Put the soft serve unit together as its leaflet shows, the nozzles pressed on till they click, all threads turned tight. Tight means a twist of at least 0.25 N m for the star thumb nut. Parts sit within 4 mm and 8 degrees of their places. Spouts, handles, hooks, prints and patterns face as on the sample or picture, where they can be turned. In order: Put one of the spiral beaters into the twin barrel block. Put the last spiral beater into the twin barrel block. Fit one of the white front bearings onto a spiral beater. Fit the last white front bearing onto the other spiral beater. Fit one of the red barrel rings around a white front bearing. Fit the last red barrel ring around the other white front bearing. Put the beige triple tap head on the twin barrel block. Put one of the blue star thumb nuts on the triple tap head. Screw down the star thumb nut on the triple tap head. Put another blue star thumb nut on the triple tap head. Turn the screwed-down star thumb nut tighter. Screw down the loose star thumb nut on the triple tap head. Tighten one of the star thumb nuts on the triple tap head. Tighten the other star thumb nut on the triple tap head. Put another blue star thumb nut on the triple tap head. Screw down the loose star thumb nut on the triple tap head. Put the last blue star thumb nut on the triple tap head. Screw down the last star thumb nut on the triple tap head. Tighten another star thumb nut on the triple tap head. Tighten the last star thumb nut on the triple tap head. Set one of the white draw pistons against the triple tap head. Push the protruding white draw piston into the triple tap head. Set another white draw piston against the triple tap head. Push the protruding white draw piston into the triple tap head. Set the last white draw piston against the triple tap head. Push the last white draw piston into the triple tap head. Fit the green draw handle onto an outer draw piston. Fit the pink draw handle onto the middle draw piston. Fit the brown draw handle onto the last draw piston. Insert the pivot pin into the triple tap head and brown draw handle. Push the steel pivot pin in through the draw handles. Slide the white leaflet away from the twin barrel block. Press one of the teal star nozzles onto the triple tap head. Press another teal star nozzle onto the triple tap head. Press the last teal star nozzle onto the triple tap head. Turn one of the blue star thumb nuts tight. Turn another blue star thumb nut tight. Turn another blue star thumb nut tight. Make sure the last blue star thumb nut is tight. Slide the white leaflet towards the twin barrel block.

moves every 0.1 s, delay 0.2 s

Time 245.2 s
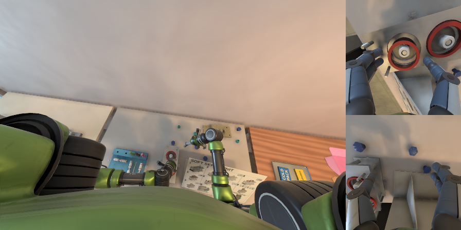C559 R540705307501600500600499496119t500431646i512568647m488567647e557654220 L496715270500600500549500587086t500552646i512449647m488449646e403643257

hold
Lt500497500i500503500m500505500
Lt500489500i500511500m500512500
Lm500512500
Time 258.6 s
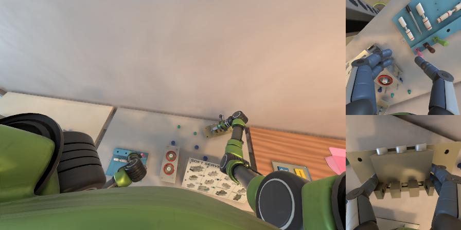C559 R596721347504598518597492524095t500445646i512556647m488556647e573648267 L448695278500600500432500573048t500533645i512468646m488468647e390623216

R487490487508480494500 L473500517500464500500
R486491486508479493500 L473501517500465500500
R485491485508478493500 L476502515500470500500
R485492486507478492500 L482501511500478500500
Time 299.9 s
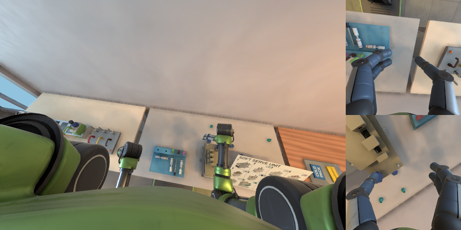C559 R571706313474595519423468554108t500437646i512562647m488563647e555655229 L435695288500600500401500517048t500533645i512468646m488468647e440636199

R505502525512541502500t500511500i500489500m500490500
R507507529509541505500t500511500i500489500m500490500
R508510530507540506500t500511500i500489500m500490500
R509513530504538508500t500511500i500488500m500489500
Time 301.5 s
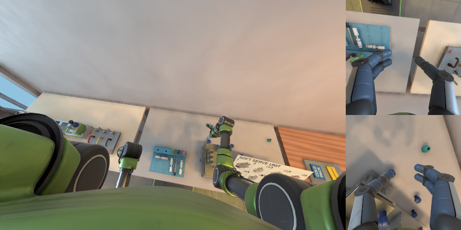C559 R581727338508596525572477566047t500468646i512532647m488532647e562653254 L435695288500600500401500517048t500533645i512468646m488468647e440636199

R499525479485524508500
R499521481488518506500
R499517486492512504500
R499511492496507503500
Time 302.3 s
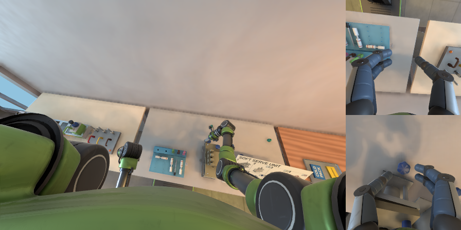C559 R581740329499600500594500534048t500467646i512532647m488532647e567651261 L435695288500600500401500517048t500533645i512468646m488468647e440636199

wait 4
R499500499500503500500
R499502499500506500500
R500504499500510500500
R500506498500513499500
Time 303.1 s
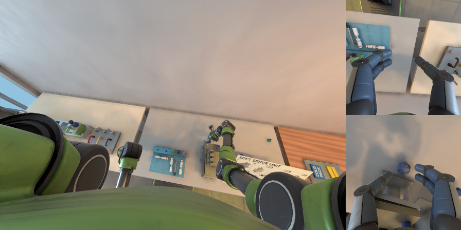C559 R581741329499600500594500534048t500467646i512532647m488532647e567651261 L435695288500600500401500517048t500533645i512468646m488468647e440636199

R500510498500513499500
R500514498500510500500
R500517499
R500517500
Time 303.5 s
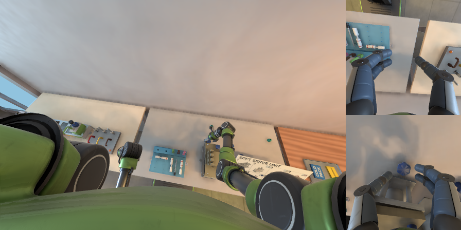C559 R581743329500600500598500522048t500467646i512532647m488532647e567651260 L435695288500600500401500517048t500533645i512468646m488468647e440636199

R500512500500501500500
hold
R500502499
Rt500505500i500496500m500496500
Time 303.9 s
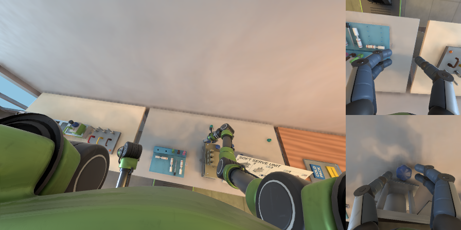C559 R581748329500600500599500517048t500467646i512532647m488532647e568650262 L435695288500600500401500517048t500533645i512468646m488468647e440636199

Rt500512500i500488500m500488500
Rt500513500i500488500m500488500
Rt500511500i500488500m500488500
Rt500503499i500498499m500498499
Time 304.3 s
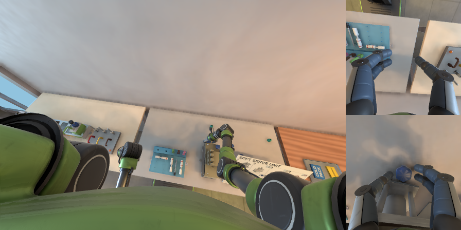C559 R581749328500600500599500517040t500471646i512529647m488529647e568650263 L435695288500600500401500517048t500533645i512468646m488468647e440636199

Rt500507497i500495498m500497498
Rt500512495i500491496m500494497
Rt500512495i500489496m500492497
Rt500512496i500488497m500491498
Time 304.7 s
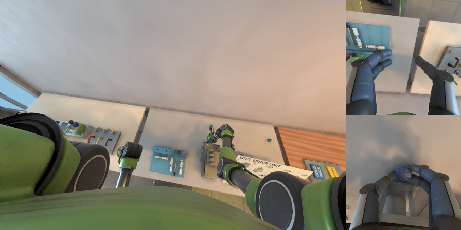C559 R581749328500600500599500517027t500478646i512523647m488521646e568650263 L435695288500600500401500517048t500533645i512468646m488468647e440636199

Rt500507498i500491498m500495499
hold
hold
R499491500
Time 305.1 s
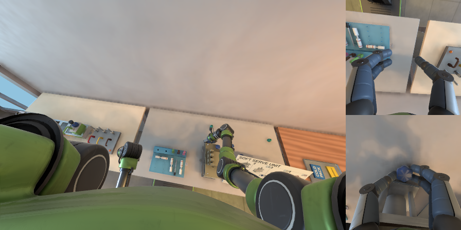C559 R581749328500600500599500517025t500480645i512523647m488521646e568650263 L435695288500600500401500517048t500533645i512468646m488468647e440636199

R499482502500498501500
R495469508503491501500
R492460516507483502500
R486459520512473500500
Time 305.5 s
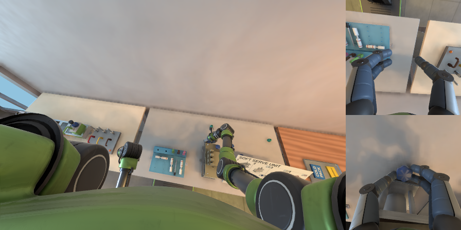C559 R581747329500600500599500517025t500479645i512523647m488521646e568651262 L435695288500600500401500517048t500533645i512468646m488468647e440636199

R481462521516467498500t500508497i500490497m500494498
R477469516518462495500t500510497i500489497m500493498
R475473510518460494500t500508497i500490497m500494498
R474477500517460491500t500508498
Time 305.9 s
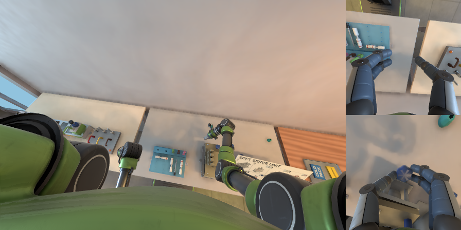C559 R577734335498599511591497540025t500479645i512523647m488521646e565652259 L435695288500600500401500517048t500533645i512468646m488468647e440636199

R475479493516460490500m500495499
R475480483514460488500
R475481476513459486500
R475481467511459485500
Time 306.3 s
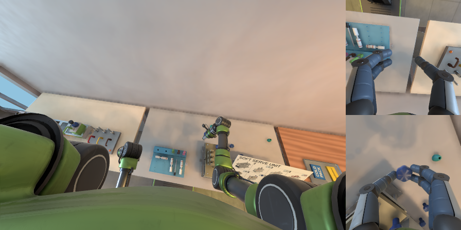C560 R570726337498596529565479574025t500479645i512523647m488521646e561654252 L435695288500600500401500517048t500533645i512468646m488468647e440636199

R476482461509459484500
R478482453506459483500
R480482447504459482500
R483482441502459482500
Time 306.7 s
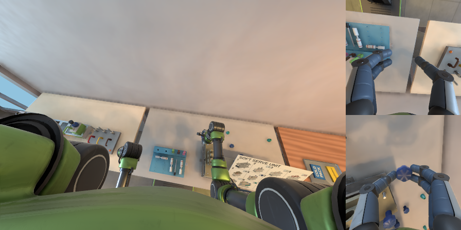C559 R562720329497592540522461590025t500479645i512523647m488521646e557655237 L435695288500600500401500517048t500533645i512468646m488468647e440636199

R486482437500459482500t500509497i500490497m500494498
R490482434498459483500t500511496i500489496m500493498
R493482433496459483500t500512496i500488496m500492498
R498484433494459484500
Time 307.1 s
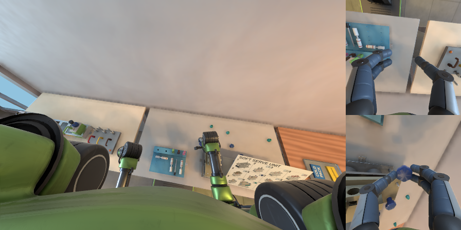C559 R555715311496591542472459587025t500479645i512523647m488521646e558653217 L435695288500600500401500517048t500533645i512468646m488468647e440636199

R501485435492459484500
R505488439490458485500t500510497i500489497m500494498
R508490444489458486500t500511496i500488496m500493498
R512494451488458488500t500508498i500491498m500496499
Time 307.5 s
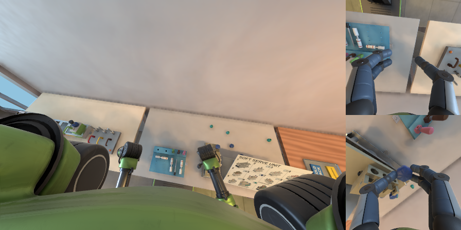C559 R554709290496594535430472566025t500479645i512522646m488520646e567647200 L435695288500600500401500517048t500533645i512468646m488468647e440636200

R514497457488459489500t500509497i500490497m500495498
R515503466487459490500t500508498m500495499
R515508474487458491500t500510497i500489497m500494498
R513515483488459493500t500511496i500488496m500493498
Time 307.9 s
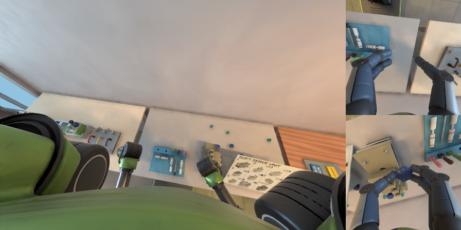C559 R556707272496598520405490528025t500479645i512523646m488521646e580639190 L435695288500600500401500517048t500533645i512468646m488468647e440636200

R510520489489462494500t500512496
R506520494492471496500
R503517497494480498500t500507498i500491498m500496499
R502511499497489499500
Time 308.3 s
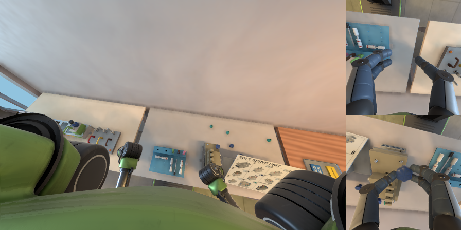C559 R561711265499600506401500484025t500480645i512523646m488520646e585635186 L435695288500600500401500517048t500533645i512468646m488468647e440636200

hold
R500503501i500490497
hold
hold
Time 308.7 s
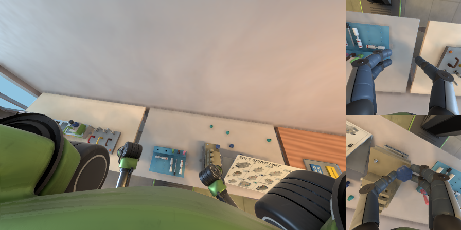C559 R562715264500600500406500467025t500479645i512523647m488521646e584635186 L435695288500600500401500517048t500533645i512468646m488468647e440636200

hold
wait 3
R501501501499500500500
R501502502498499499500
R501504502
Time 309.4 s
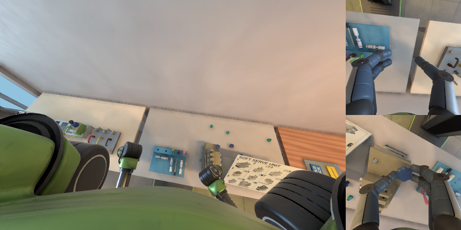C559 R562716264500600500406500467025t500479645i512523647m488521646e584635186 L435695288500600500401500517048t500533645i512468646m488468647e440636200

R500505502
R500505502499500500500
R500505501
hold
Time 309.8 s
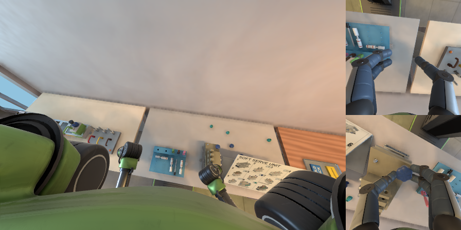C559 R562717265501600499406500466025t500479645i512523647m488521646e582636186 L435695288500600500401500517048t500533645i512468646m488468647e440636200

hold
hold
hold
Rt500504499i500495499m500498500
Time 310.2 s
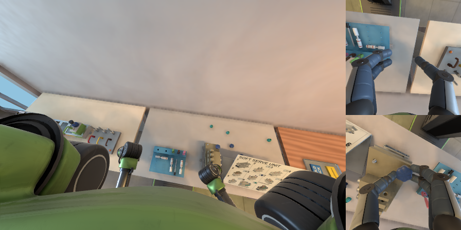C559 R562718265501600498406500466025t500479645i512523647m488521646e582637186 L435695288500600500401500517048t500533645i512468646m488468647e440636200

Rt500499500i500499500m500499500
Rt500498500i500502500m500502500
Rt500497500i500503500m500503500
Rt500497500i500504500m500504500
Rt500494500i500506500m500507500
Rt500494500i500504500
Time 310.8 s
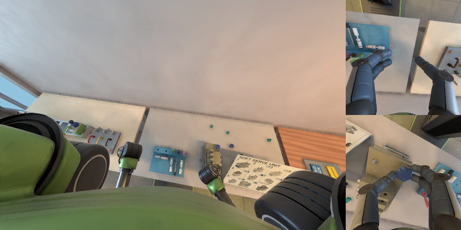C559 R562718265501600498406500466029t500477645i512525647m488522646e582637186 L435695288500600500401500517048t500533645i512468646m488468647e440636200

hold
hold
hold
hold
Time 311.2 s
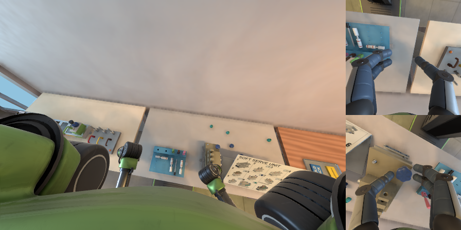C559 R562718265501600498406500466041t500470645i512529647m488529646e581637186 L435695288500600500401500517048t500533645i512468646m488468647e440636200

hold
hold
hold
R500500501
hold
hold
R500500501
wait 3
R500492500
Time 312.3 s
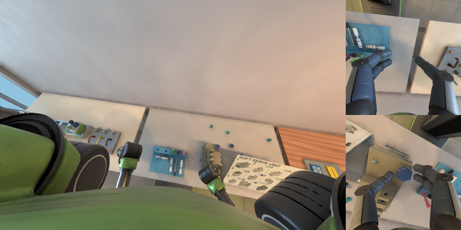C559 R562718265501600498406500466042t500470645i512529647m488529646e581637186 L435695288500600500401500517048t500533645i512468646m488468647e440636200

R500484500500501500500
R500478500501507500500
R500477500503515501500
R500479500506525501500
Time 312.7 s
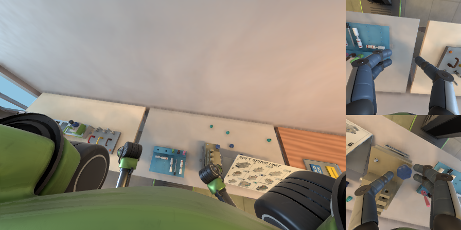C559 R562715265501600498406500467042t500470645i512529647m488529646e581636186 L435695288500600500401500517048t500533645i512468646m488468647e440636200

R501481500508533502500
R501484500510539503500
R502487500511542504500
R501490501512543505500
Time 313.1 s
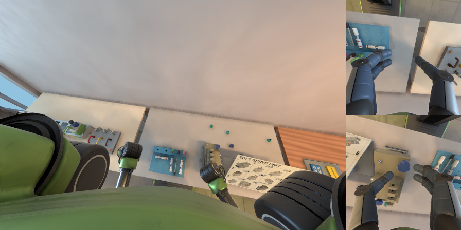C559 R562709265499600505400500493042t500470645i512529647m488529646e581636185 L435695288500600500401500517048t500533645i512468646m488468647e440636200

R501493503512544505500
R500495505512544506500
R500497506511543508500
R499499508511543509500
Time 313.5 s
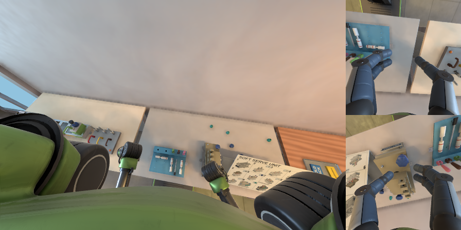C559 R563705266500598519409492540042t500470645i512529647m488529646e578636184 L435695288500600500401500517048t500533645i512468646m488468647e440636200

R498500510511543510500
R497501512510543511500
R497501514509543512500
R496501516508543513500
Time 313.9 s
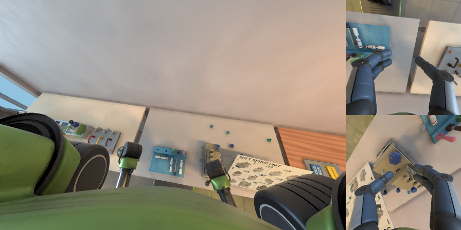C559 R562705269502595531438477575042t500470645i512529647m488529646e571636182 L435695288500600500401500517048t500533645i512468646m488468647e440636200

R496501518507543513500
R496502520506543514500
R496501523505543514500
R497501524504542514500
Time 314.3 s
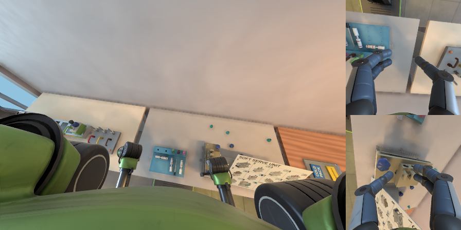C559 R561705274506592538484464592042t500470645i512529647m488529646e561638183 L435695288500600500401500517048t500533645i512468646m488468647e440636200

R497500526504542514500
R499500526502543515500
R500499527502543515500
R501498527501543515500
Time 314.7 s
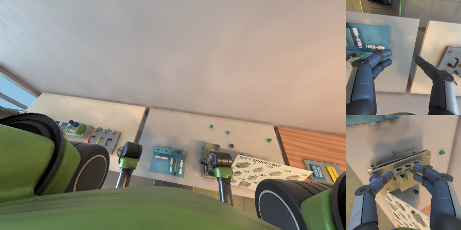C559 R560706282510592538533460586042t500470645i512529647m488529646e553642189 L435695288500600500401500517048t500533645i512468646m488468647e440636200

R503498527500543514500
R505498527499543514500
R507497527498543514500
R509497526498543513500
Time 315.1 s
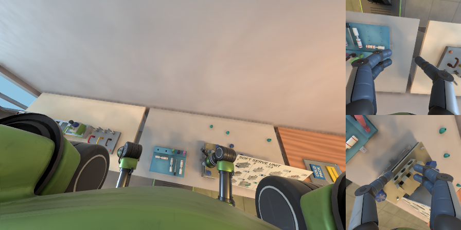C559 R561705290513593534574468559042t500470645i512529647m488529646e548646197 L435695288500600500401500517048t500533645i512468646m488468647e440636200

R511497525498544513500
R513497523498544512500
R515497521498544512500
R517498520498544511500
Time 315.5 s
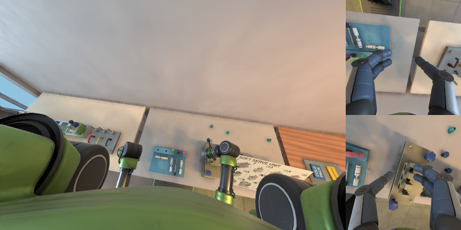C559 R564705298513596525597482517042t500470645i512529647m488529646e547649205 L435695288500600500401500517048t500533645i512468646m488468647e440636199

R518499518498544511500
R520500517498544510500
R521501514498544509500
R523502513498545508500
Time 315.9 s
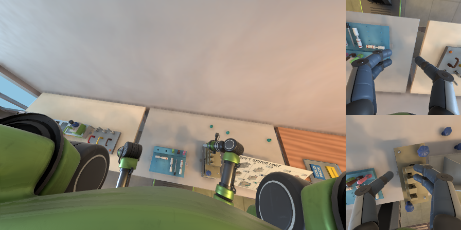C559 R569704304511598516595494469042t500470645i512529647m488529646e546651210 L435695288500600500401500517048t500533645i512468646m488468647e440636199

R523504511498545508500
R524506509499545508500
R524508507499545507500
R523510506499545506500
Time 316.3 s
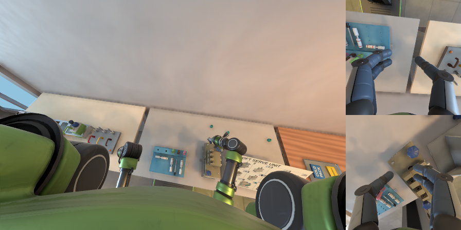C559 R576705308508599508569501427042t500470645i512529647m488529646e545652214 L435695288500600500401500517048t500533645i512468646m488468647e440636199

R521513504498545506500
R519517503498544505500
R516520502498543504500
R511522502498539503500
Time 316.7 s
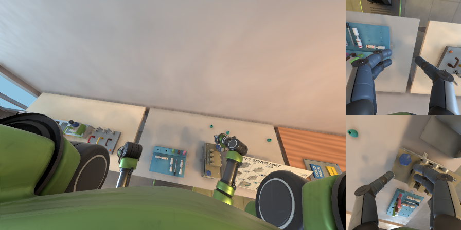C559 R584709310503600503525502403042t500470645i512529647m488529646e545652215 L435695288500600500401500517048t500533645i512468646m488468647e440636199

R507523501499532502500
R503524501499521501500
R501523500
R500516500500505500500
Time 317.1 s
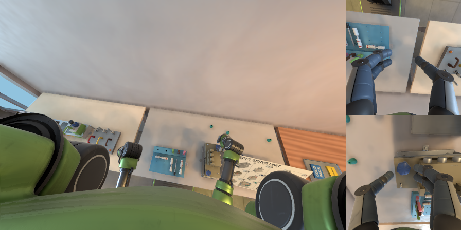C559 R587716310500600500484500401042t500470645i512529647m488529646e546652216 L435695288500600500401500517048t500533645i512468646m488468647e440636199

hold
Ri500501500
R499503498i500502500
hold
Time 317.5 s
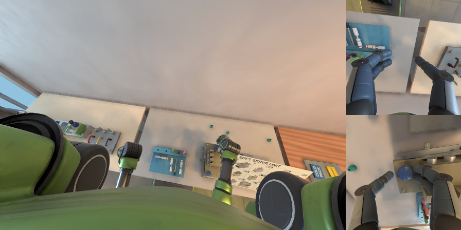C559 R588720311500600500477500403041t500470645i512528647m488528646e547652216 L435695288500600500401500517048t500533645i512468646m488468647e440636199

Ri500503500m500502501
R499503497
R499504496i500504501m500503501
Rt500508500i500493500m500493500
R499504495t500512500i500489501m500489500
R499504496t500512500i500489500m500489500
Rt500503499i500498500m500498500
Rt500514494i500491496m500492497
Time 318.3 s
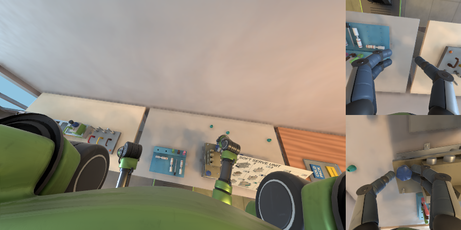C559 R588720310500600499477499403030t500476645i512523646m488523646e547652216 L435695288500600500401500517048t500533645i512468646m488468647e440636199

Rt500527486i500481491m500483492
Rt500532483i500476490m500478490
Ri500477490
R499502497500493500500t500531484i500475489m500477490
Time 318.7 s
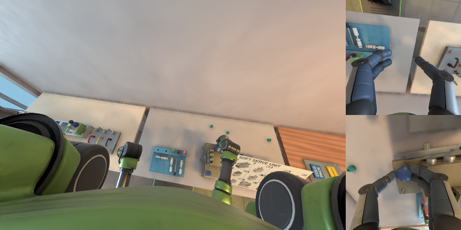C559 R588721310500600500477500403024t500478645i512520646m488519646e547652216 L435695288500600500401500517048t500533645i512468646m488468647e440636199

R499502497500483500500
R499502497500473501500
R499501497500467501500
R499501497500464501500
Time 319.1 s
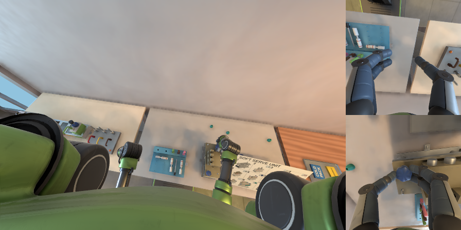C559 R588721310501600499483500402023t500479644i512520646m488518645e547652216 L435695288500600500401500517048t500533645i512468646m488468647e440636199

R499501497501462500500
R500502497501462500500
R500502498501462501500
R500501498501462501500
